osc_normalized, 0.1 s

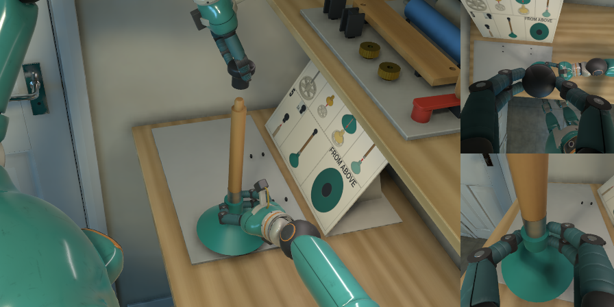R 492 51 100, 15 90 -40, 99 -17 0, 31, tips 0 -27 145, 12 22 146, -12 21 146. L 503 76 418, 35 -13 -93, -37 -93 -1, 40, tips 0 32 145, 12 -24 146, -12 -26 146. Base. Camera -92 -597 944, 51 59 -63, 77 -63 3

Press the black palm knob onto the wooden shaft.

[0.000, 0.000, 0.000, 0.000, 0.000, 0.000, 0.74, 0.000, 0.000, 0.000, 0.000, 0.000, 0.000, 0.000, 0.000, 0.000, -0.027, -0.036, 0.000, 0.000, 0.000, 0.000, 0.60, 0.000, 0.000, 0.000, 0.000, 0.000, 0.000, 0.000, 0.000, 0.000, 0.000, 0.000, 0.000]
